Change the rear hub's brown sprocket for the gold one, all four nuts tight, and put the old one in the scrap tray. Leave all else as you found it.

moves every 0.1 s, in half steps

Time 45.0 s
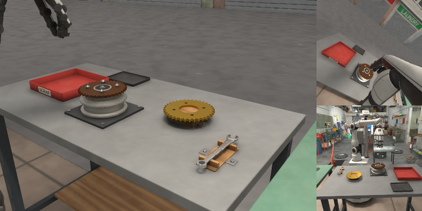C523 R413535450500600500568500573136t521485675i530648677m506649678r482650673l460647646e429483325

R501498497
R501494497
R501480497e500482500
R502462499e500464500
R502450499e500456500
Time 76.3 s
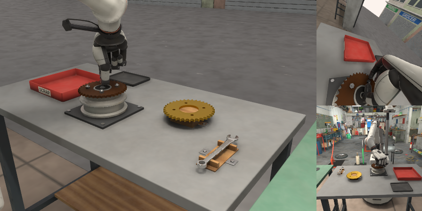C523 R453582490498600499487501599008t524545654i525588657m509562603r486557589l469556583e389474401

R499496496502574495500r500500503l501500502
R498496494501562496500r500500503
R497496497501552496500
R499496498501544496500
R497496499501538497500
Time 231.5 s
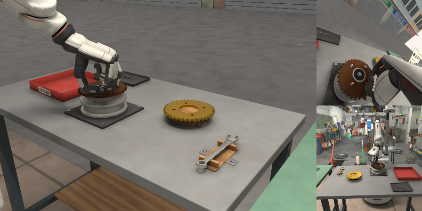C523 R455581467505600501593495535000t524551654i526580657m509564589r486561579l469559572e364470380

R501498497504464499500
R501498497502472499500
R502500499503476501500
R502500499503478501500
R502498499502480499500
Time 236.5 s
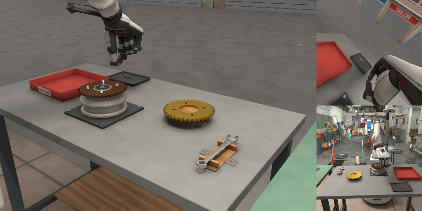C523 R463573515500600505535496594000t525552654i526579657m509564590r486561580l469559573e390476408

R505496537502530495500
R506496534501528497500
R506496534501526497500
R506498534501526497500
R506498534501528497500
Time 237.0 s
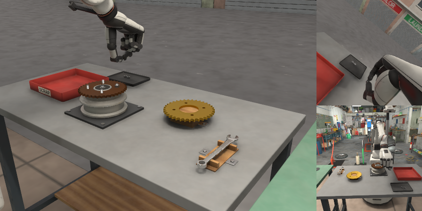C523 R465573525502600505558495581000t525552654i526579657m509564590r486561580l469559573e390477413

R506498534501528497500
R506498540499532498500
R508498546499536498500
R511498560499546498500
R513500570499556498500
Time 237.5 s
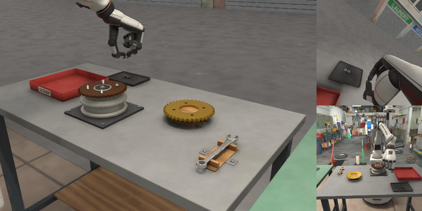C523 R467573536503600504579495561000t525552654i526579657m509564590r486561580l469559573e392483425

R513512572499556496500
R514526567499552496500
R510542552501540496500
R505562530501524496500
R502564510499510498500
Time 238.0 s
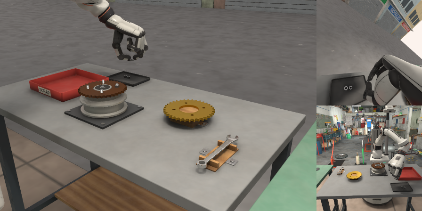C523 R470582554505600502598495519000t525552654i526579657m509564590r486561580l469559573e395500447

R501550502
R501530497
R501512496
hold
hold
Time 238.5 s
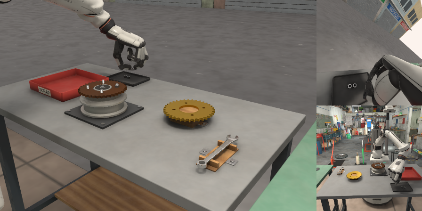C523 R470590554505600502598495518000t525552654i526579657m509564590r486561580l469559573e396503449

hold
hold
R498516505
R498532511
R498536511
R498528507
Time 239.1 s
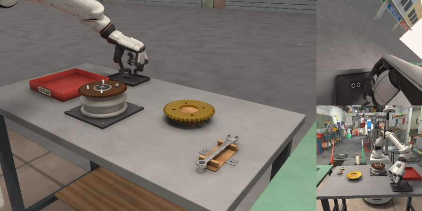C523 R470596556505600501598495518000t525552654i526579657m509564590r486561580l469559573e397506452

R499522503
R500518500
R499512498502500499500
R499508498
hold
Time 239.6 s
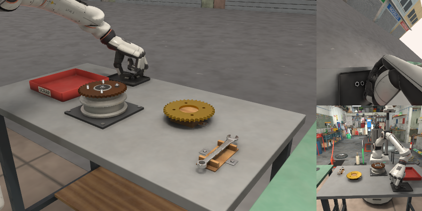C523 R470601557505600502598495518000t525552654i526579657m509564590r486561580l469559573e397508453

hold
hold
Rt501502499i500498499
Rt500499500i500499500
Ri500501500
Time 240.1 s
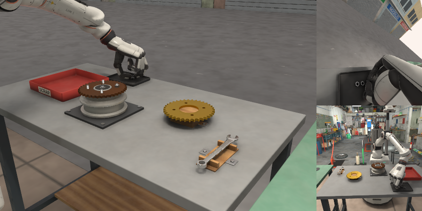C523 R470601557505600502598494518000t525552654i526579656m509564590r486561580l469559573e397508453

Rt500498500i500502500
Rt500497500i500504500
Rt500493500i499509500m500499506r500498505l500500503
Rt500495500m500499508r500499506l501497507
Rm500500508r500499504l500498505
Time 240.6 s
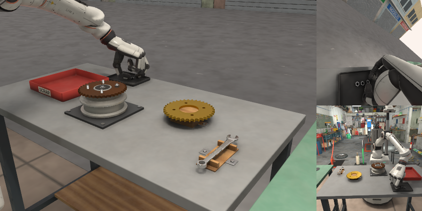C523 R470601557505600502598494518008t525545654i525587656m509563595r486559584l469558576e397508453

Rm500500508r500496505l501497507
Rm500499507r500497505l501499506
Rr500498505l501498504
Rm500500503r500500503l501500502
Rr500500503
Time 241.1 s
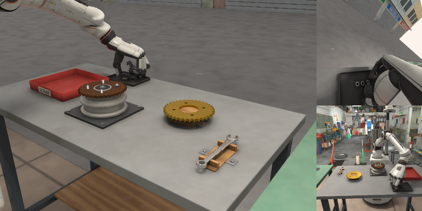C523 R470601557505600502598494518010t525544654i525589657m509562605r486556592l470555584e397508453

Rr500501502
R501488496r500501502l500500501
R501472496
R498450488
R495430474
R491416458
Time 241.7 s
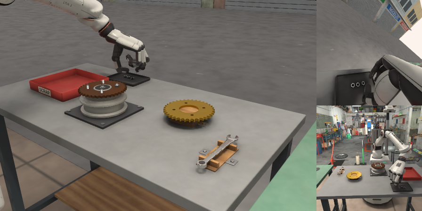C523 R469591555505600502598494518010t525545654i525589657m509562605r486557594l470555585e395503449

R488410445
R487416428499510503500
R488430415498528505500
R491454403498548507500
R493480394497566510500
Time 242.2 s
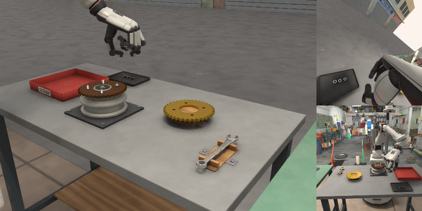C523 R466572535503600503600497498010t525545654i525589657m509562605r486557594l470555585e390488435

R495496387498578511500
R495504387500582513500
R496504389500588511500
R495504398499594509500
R495504417498598507500
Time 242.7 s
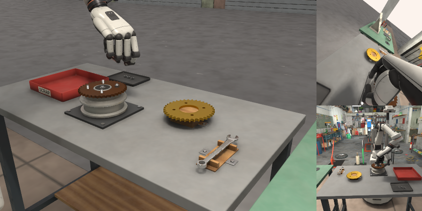C523 R465572508497600507575506434010t525545654i525589657m509562605r486557594l470555585e393487431

R495506434495598504500
R495506451492596503500
R495506457492598503500
R496506461493598505500
R497506463495596504500
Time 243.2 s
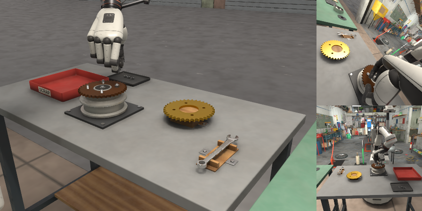C523 R464572492502600506483506402010t525545654i525589657m509562605r486557594l470555585e405496437

R497506463495596504500
R498506460496594506500
R498508465498584505500
R497510469498570505500
R498514477499556504500
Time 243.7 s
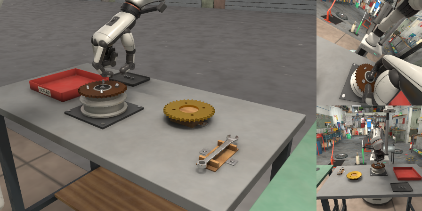C523 R463574483502600500417502445010t525545654i525589657m509562605r486557594l470555585e415499432

R500518483501538504500
R498522490501522502500
R498524494
R499522496
R499516498
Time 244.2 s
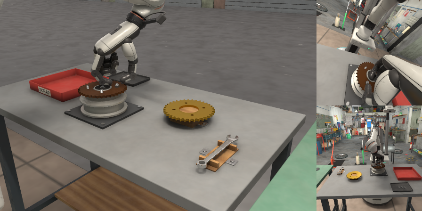C523 R463581481501600499407500462010t525545654i525589657m509562605r486557594l470555585e417499429

R499508498
R499502498
hold
R499498498500502500500
hold
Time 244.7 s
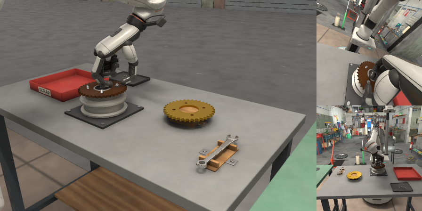C523 R464582481501600500407500463010t525545654i525589657m509562605r486557594l470555585e417499429

hold
R499502498t500505500i500495500
R499502498502498499500
Ri500495500
R499500498500498500500t500502500i501495500
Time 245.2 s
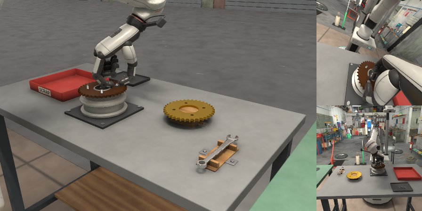C523 R463582481501600500408501462003t525549654i525584656m509562605r486557594l470555585e417499429

Rt500502500i501495500
R499500498500498500500t500502500i501495500
R499500498t500503500i500496500
R499500498500496500500t500499500i500499500
R499500498500484500500t500502499i500498499m500500498r500500498l501500498
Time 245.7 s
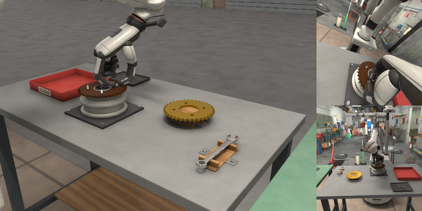C523 R463582481500600500409500459000t525550654i526580657m509562605r486557594l470555585e417499430

R499500498500466500500i500498498m500500495r500500496l501500496
R497500497500438500500t500504499i500496499r500500496
R497500497500412500500m500500495r500500496l501500496
R497500497499398498500m500500496r500501496l500501497
R498500494497394499500m500500496l500501497
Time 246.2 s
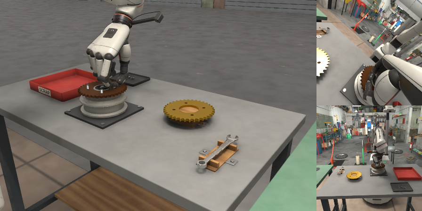C523 R463582480500600502460502408000t525551654i526579657m509563597r486557587l470556579e410496433

R498500494497390499500r499501498l500501498
R501502496497390499500r499502498
R501500496497390499500
R501500496499392498500
R501500496499392498500
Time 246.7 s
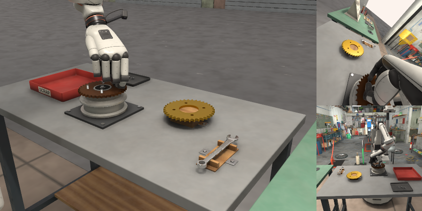C523 R464582480499600501550501413000t524551654i526579657m509562596r486559585l470557578e392482423

R501500496501394497500
R501500496501396497500
R501502496501400497500
R501502497501402497500
R501502497502408499500
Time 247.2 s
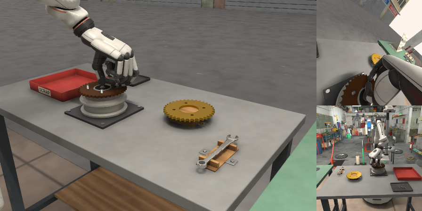C523 R464582480500600500600500502000t524551654i526579657m509562596r486559585l470557578e379472400

R499502498502422499500
R499502496504436499500
R499502496504448499500
R499502498502456499500
R499502498502464499500
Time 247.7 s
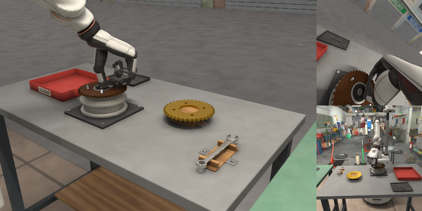C523 R465582480500600500585500553000t524551654i526580657m509562596r486559585l470557578e375470392

R501502497502470499500
R501502496502472499500
R499502498503472501500
R499502498501474502500
R501502497501474502500
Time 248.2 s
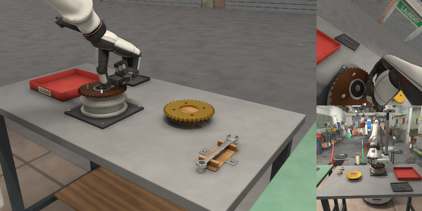C523 R465582480500600500568500573000t524551654i526580657m509562596r486559585l470557578e376470392

R499502498502472499500
R499502498502468499500
R499502498501466502500
R499502498501462502500
R499502498501454502500
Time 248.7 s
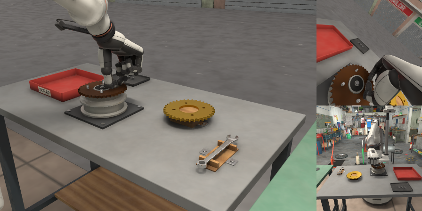C523 R465582480501600500541500591000t524552654i526580657m509562596r486559585l470557578e380471394

R500502500501446502500
R500502500503438501500
R500502500503430501500
R500502500501422502500
R498502501499414503500
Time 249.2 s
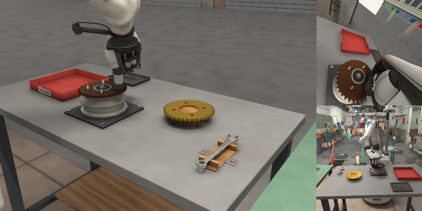C523 R465582481502600501485500599000t524551655i526580657m509562596r486559585l470557578e393475400

R498504501499408503500
R498504501499406504500
R498504501499422504500
R499504498497444503500
R499502498497468503500
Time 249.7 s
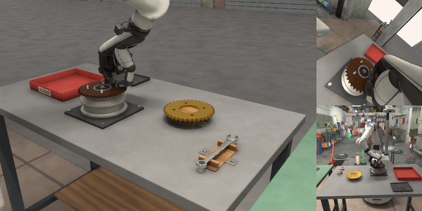C523 R465582481501600501420500560000t524551654i526580657m509562596r486559585l470557578e410485411

hold
hold
Rt501502499
R499500498t500501499i500499499
R499498498500502500500t500499500i500501500
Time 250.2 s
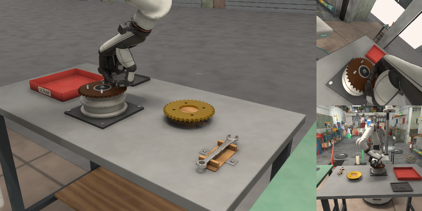C523 R465582481500600500419500558000t524551654i526580657m509562596r486559585l470557578e412486413

Rt500499500
R499498498500502500500t500498500i500502500
R499500498500504500500t500497500i500503500
R499498498500520500500t500494500i499507500m500500501r500500501l500500501
R499498498500542500500t500497500m500499504r500498504l500500502
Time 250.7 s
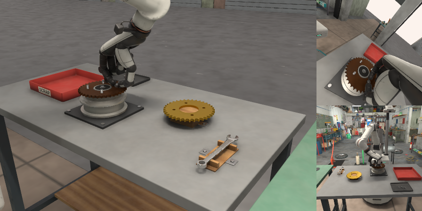C523 R465582481500600500423500564004t524548654i526584657m509562596r486559585l469557578e411485411

R501498496502568499500m500499507r500498506l501498504
R501498496501590497500m499500507r500499506l501498504
R500496494501598497500m499500503r500500503l501499504
R501496496503596497500m500501503r500500503
R501496496503588497500m500500502l500500502
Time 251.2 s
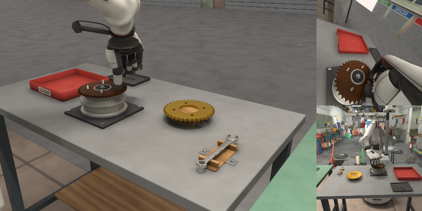C523 R465582480499600500500500600007t524546654i525588657m509562604r486557593l470555584e393475400

R498496494502578495500l500500501
R498498494501566496500
R497498497501556496500
R499496498501548496500
R497496499501542497500i500499500
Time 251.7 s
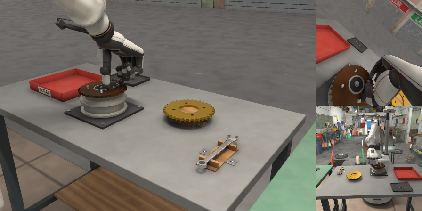C523 R465582480499600501554500584007t524546654i525588657m509561605r486557594l469555584e379471393

R497498499499536498500
R499498498499532498500
R500498500499530498500
R497498499499528498500
R497498499499528498500
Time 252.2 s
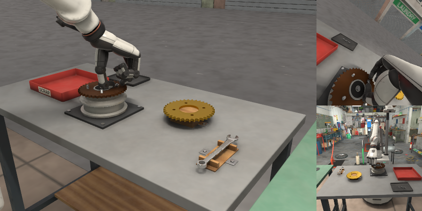C523 R465582480500600502576499565007t524546654i525588657m509561605r486557594l469555584e375470391

R497498499499530498500
R499500498497532499500
R499500498497536499500
R499498498497542499500
R499498498499548498500
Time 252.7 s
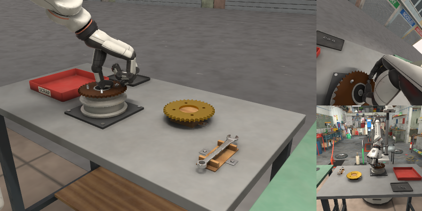C523 R464582479500600502594500535007t524546654i525588657m509561605r486557594l469555584e375470392

R499498498499560498500
R497498499498574501500
R498498501498584501500
R498500501496590499500
R496502499496594501500
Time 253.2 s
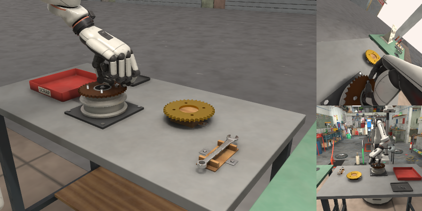C523 R464581479501600502592500461007t524546654i525588657m509561605r486557594l469555584e380473404

R496502501496598501500
R496502501496602501500
R496502501497604503500
R496502501499604503500
R496502501499604504500
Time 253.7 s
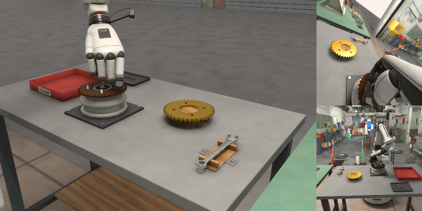C523 R463581480502600501519501402007t524546654i525588657m509561605r486557594l469555584e395484426

R498502501499608504500
R501502502499608504500
R499502503501604504500
R501502502503606503500
R501500502503600503500
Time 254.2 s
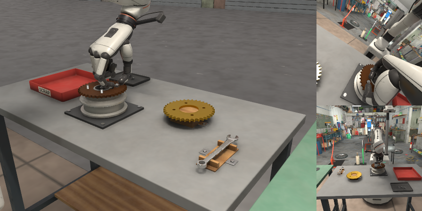C523 R463582481502600500427501432007t524546654i525588657m509561605r486557594l469555584e412498433

R500498500501576504500
R500496500503550503500
R500498500504524501500
R499498498
R497498499503500501500
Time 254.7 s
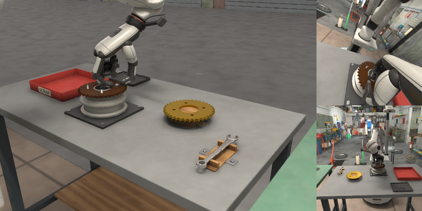C523 R463582481501600500409501459007t524546654i525587657m509561605r486557594l469555584e417499430

hold
R499498498
Rt500503501i500496500
R499500498t500505501i500495500
R500502500t500504500i501495500
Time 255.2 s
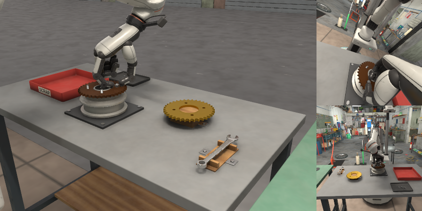C523 R463582481500600500409500459003t524548655i525585657m509561605r486557594l469555584e417499430

R499502498500498500500t500504500i501494500
Rt500498500i501495500
Rt500498500i500495500
R499500498500494500500t500501499i500499499
R499500498500480500500t500504498i500498498m500500498r500500497l501501498
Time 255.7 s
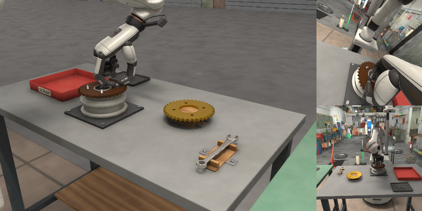C523 R463582481500600500411500455000t524549655i526580657m509561605r486557594l469555584e417499430

R499500498500462500500m500500496r500500496l501501496
R499500498500434500500t500504499i500496499m500500495r500500496
R499500496499410498500m500500495r500500496l501501496
R496500495499396498500i501496499m500500496r500501496l500501497
R498500494497390499500m500501496l500501497
